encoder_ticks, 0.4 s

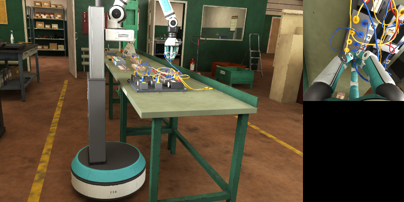R joints 17 25 129 -1 25 -160, 445 -115 1065, 1 -1 -100, -81 58 -1, 8, tips 0 -10 150, 12 -4 147, 7 11 148, -4 11 148, -12 -3 147. Torso joints 893. Base. Camera -199 -1938 1259, 26 93 -26, 97 -26 4
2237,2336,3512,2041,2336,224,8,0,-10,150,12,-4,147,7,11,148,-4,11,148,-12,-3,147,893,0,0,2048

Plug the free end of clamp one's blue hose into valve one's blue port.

2194,2421,3555,2051,2213,242,0,0,8,139,7,-3,145,-1,-1,140,6,-5,136,-8,-3,145,893,0,0,2048
